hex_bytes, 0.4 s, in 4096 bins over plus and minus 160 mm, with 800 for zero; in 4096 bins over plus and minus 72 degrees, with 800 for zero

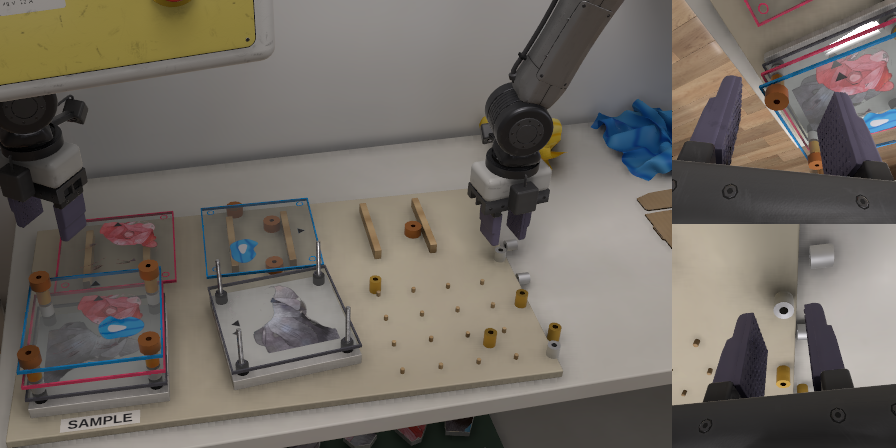R 229 764 1012, 0 100 0, 94 0 33, 30. L -348 663 900, 1 100 0, 90 -1 -43, 56. Base. Camera 1628, 0 60 80, 100 0 0

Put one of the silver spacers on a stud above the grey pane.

7E580492D800800800AE4800800800800800800677800800800
